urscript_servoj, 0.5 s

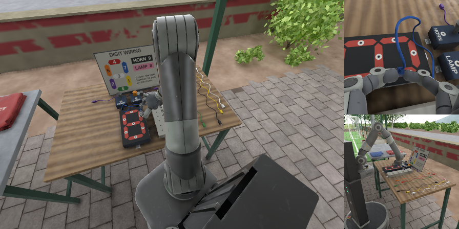R joints 31 28 -4 124 51 62 -73, 537 -87 887, 42 58 -70, 83 -56 3, 7, tips 0 -18 158, 30 126 155, 0 13 159, -30 122 160. Torso joints 698. Base. Head -41 53. Camera -3 108 1559, 46 -39 -80, -65 -76 0
servoj([0.5352, 0.4890, -0.0737, 2.1581, 0.8865, 1.0855, -1.2693])
rq_move(243)
set_thumb([0.000, -0.018, 0.158])
set_index([0.030, 0.126, 0.155])
set_middle([0.000, 0.013, 0.159])
set_ring([-0.030, 0.122, 0.160])
set_torso([0.698])
set_base([0.000, 0.000, 0.0000])
set_head([-0.7069, 0.9234])

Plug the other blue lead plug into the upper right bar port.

servoj([0.5293, 0.5422, -0.0567, 2.1584, 0.9542, 1.0437, -1.3128])
rq_move(255)
set_thumb([0.000, 0.005, 0.141])
set_index([0.030, 0.126, 0.156])
set_middle([0.000, -0.023, 0.131])
set_ring([-0.030, 0.126, 0.156])
set_base([0.000, 0.000, -0.0001])
